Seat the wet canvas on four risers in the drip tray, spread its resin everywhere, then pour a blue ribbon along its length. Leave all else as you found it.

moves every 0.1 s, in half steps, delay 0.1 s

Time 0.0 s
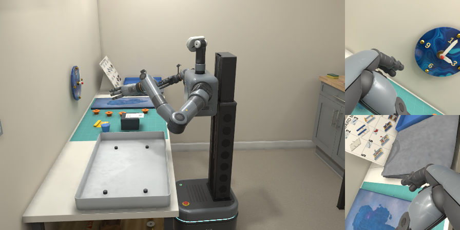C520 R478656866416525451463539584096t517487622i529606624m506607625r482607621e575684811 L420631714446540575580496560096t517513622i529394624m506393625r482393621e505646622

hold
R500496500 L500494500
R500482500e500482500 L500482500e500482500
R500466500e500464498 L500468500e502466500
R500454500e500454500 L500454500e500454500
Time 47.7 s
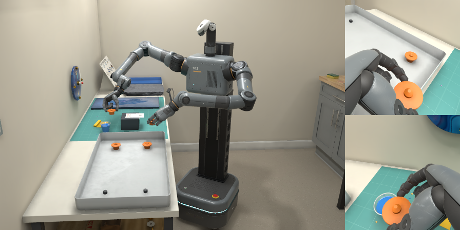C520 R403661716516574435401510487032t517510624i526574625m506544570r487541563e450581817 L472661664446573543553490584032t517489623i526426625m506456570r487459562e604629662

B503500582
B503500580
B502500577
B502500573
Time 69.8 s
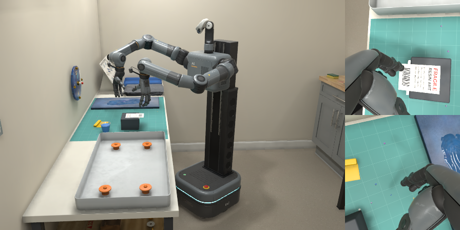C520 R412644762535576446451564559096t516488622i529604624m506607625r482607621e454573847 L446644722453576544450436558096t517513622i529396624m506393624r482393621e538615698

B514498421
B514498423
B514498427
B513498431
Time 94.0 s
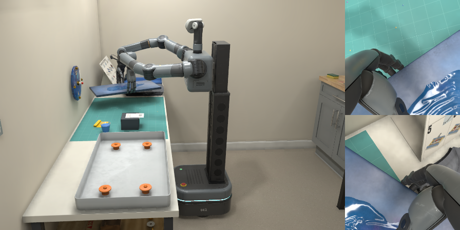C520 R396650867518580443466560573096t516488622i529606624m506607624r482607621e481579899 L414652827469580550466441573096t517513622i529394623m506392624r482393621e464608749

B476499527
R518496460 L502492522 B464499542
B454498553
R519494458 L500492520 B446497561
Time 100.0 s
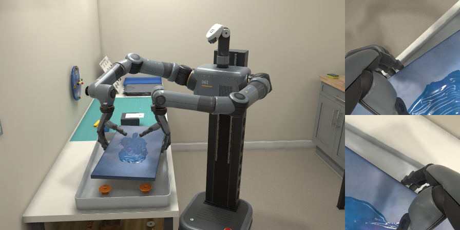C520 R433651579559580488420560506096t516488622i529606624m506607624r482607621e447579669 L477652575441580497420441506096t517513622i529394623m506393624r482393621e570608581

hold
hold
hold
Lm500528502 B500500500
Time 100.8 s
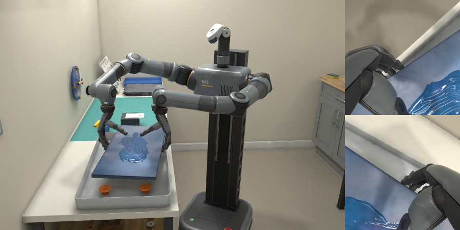C520 R434650579559580488420560506096t516488622i529606624m506607624r482607621e447579669 L478652576440580497420441506096t517513622i529394623m506393624r482393621e570608581

hold
R534504494 L471498513502498514500r501509503
R530506495498496486500 L468502518500496514500
R522512498498492486500r501489502 L460506524500494514500
R516518500499488488500 L455512531502490514500
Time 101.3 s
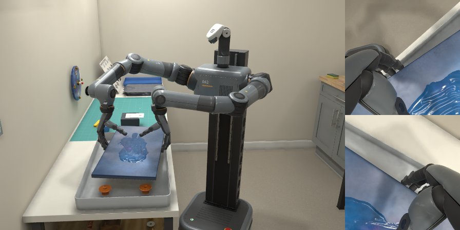C520 R433651580559580489420560504096t516488622i529606624m506607624r482607621e447580669 L477653577441580495420441504096t517513622i529394623m506392624r482393621e570609582

R512526503499486488500 L451520534502488514500
R510532503500486486500r501490502 L450526536500488514500
R514538502500488486500 L453530531500488514500r501509502
R518540500500492486500 L459530527500490514500
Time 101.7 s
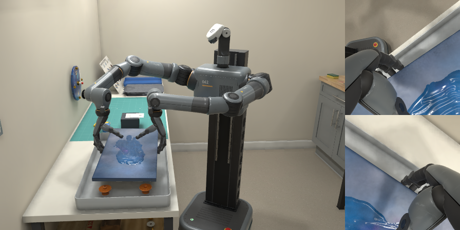C520 R427656581560580494420560497096t516488622i529606624m506607624r482606621e446583669 L471658583441580491420441498096t517513622i529394623m506392624r482393621e565610586

R526538499501494488500 L466528516i498516504
R532534498 L471524509
R536524496 L474516505i498515504
R536518496r501491503 L476508505m500529501
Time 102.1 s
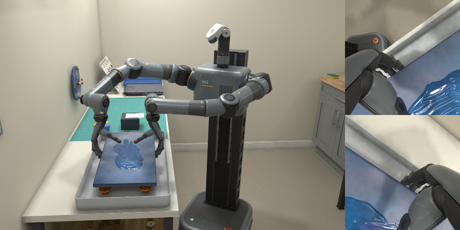C520 R425663582560580496420560495096t516488622i529605624m506607624r482606621e446586668 L469665585441580489420441495096t517513622i529394623m506393624r482393621e562613589

Rm500472501 L476502505
L476498505500498514500
hold
hold
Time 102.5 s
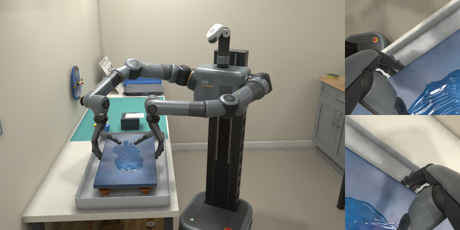C520 R425664582560580496420559494096t516488622i529605624m506607624r482607621e446587667 L469666585441580489420440495096t517513622i529394623m506393624r482393621e562613589

hold
Lr501509501
Rr501491502
Lr501508502
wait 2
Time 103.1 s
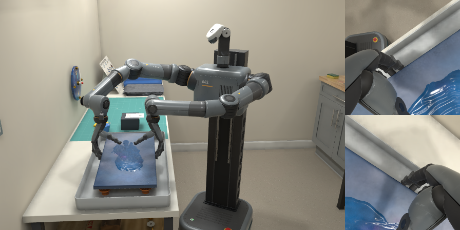C520 R425664582560580496420559495096t516488622i529605624m506607624r482607621e446587667 L469666585441580488420440495096t517513622i529394623m506393624r482394621e562613589

hold
hold
hold
hold
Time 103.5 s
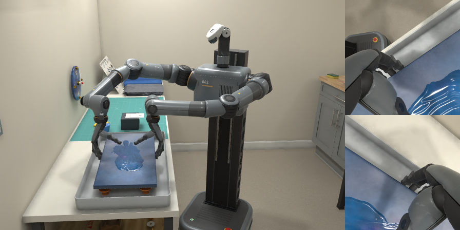C520 R425664582560580496420559495096t516488622i529605624m506607624r482607621e446587667 L469666585441580488420440495096t517513622i529394623m506393624r482393621e562613589

hold
hold
hold
hold
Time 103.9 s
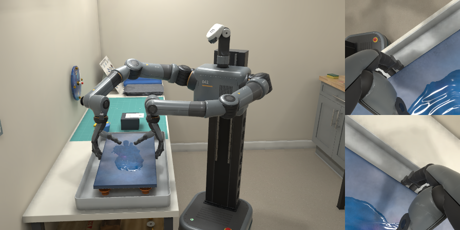C520 R425664582560580496420559495096t516488622i529605624m506607624r482607621e446587667 L469666585441580488420440495096t517513622i529394623m506393624r482393621e562613589

hold
hold
Rm500473501r501492502
hold
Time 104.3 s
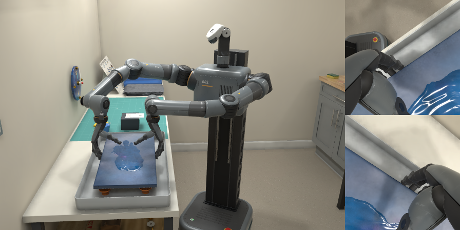C520 R425664582560580496420559495096t516488622i529605624m506607624r482607621e446587667 L469666585441580488420440495096t517513622i529394623m506393624r482393621e562613589

hold
hold
Lr501507502
hold
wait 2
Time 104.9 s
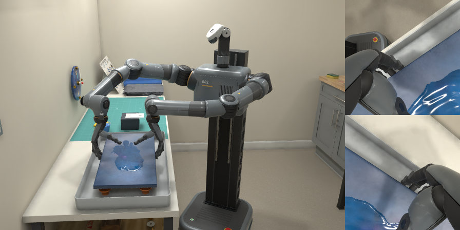C520 R425664582560580496420559495096t516488622i529605624m506607624r482607621e446587667 L469666585441580488420440495096t517513622i529394623m506393624r482393621e562613589

hold
hold
hold
hold
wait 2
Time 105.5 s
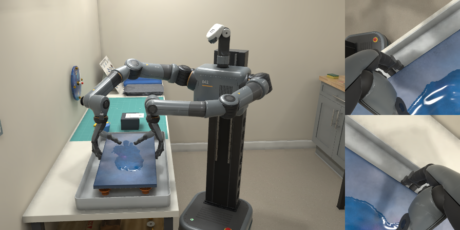C520 R425664582560580496420559495096t516488622i529605624m506607624r482607621e446587667 L469666585441580488420440495096t517513622i529394623m506393624r482393621e562613589

hold
Lr501507503
hold
hold
Lr501508502
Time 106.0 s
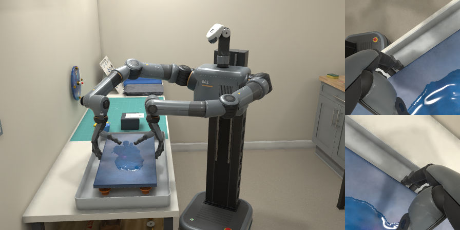C520 R425664582560580496420559495096t516488622i529605624m506607624r482607621e446587667 L469666585441580488420440495096t517513622i529394623m506393624r482393622e562613589

hold
hold
Lr501508501
hold
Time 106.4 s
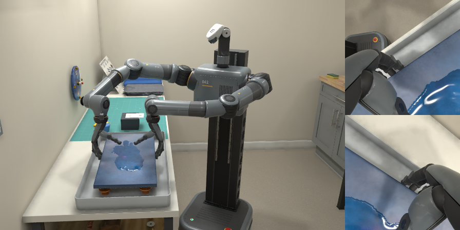C520 R425664582560580496420559494096t516488622i529605624m506607624r482607621e446587667 L469666585441580489420440495096t517513622i529394623m506393624r482393622e562613589

hold
hold
hold
hold
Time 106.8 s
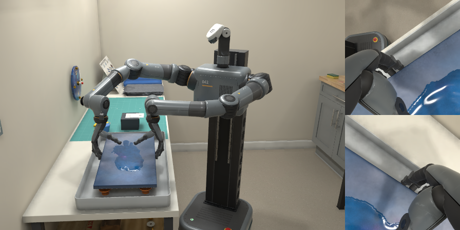C520 R425664582560580496420559495096t516488622i529605624m506607624r482607621e446587667 L469666585441580488420440495096t517513622i529394623m506393624r482393621e562613589

Rr501492502 Lr501507502
hold
hold
R536508496 L476498503
R538512498500500486500 L478502502500502514500
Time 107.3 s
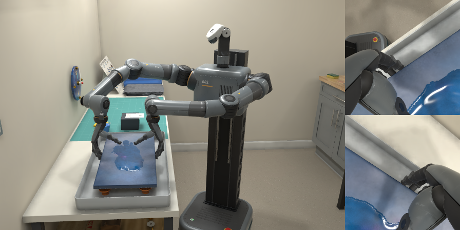C520 R425664582560580496420559495096t516488622i529605624m506607624r482607621e446587667 L469666585441580488420440495096t517513622i529394623m506393624r482393621e562613589

R538518498500502486500 L478510502
R538522498 L478512502
R536524498 L476514505
R536522498 L476512505
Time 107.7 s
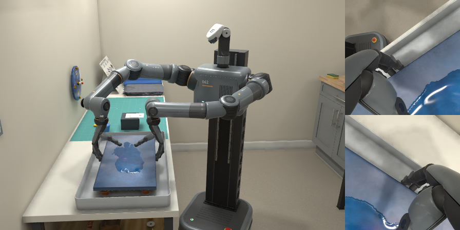C520 R426667582560580495420560495096t516488622i529605624m506607624r482607621e445588668 L470669585441580489420440496096t517513622i529394623m506393624r482393621e562615589

R536520496 L476510505
R536518496 L476508503
R536514496r501493502 L476506503
R536512496 L476502505
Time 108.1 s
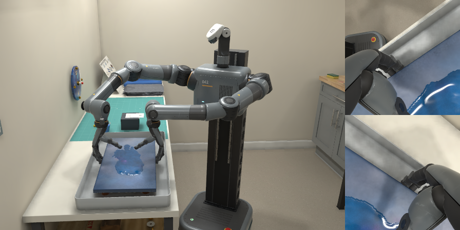C520 R425670583560580495420560495096t516488622i529605624m506607624r482607621e445589667 L470672585441580489420440496096t517513622i529394623m506393624r482393621e562616590

Rm500474502
hold
Lm500528501
hold
L474500503500500514500r501506502
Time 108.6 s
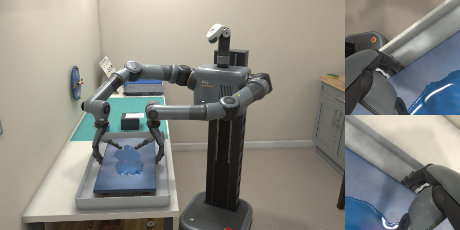C520 R425670583560580495420560495096t516488622i529606624m506607624r482607621e445589667 L470672585441580489420440496096t517513622i529395624m506394624r482394621e562616590

hold
Lm500527501
L476500503500500514500r501505502
R528506495 L484500504
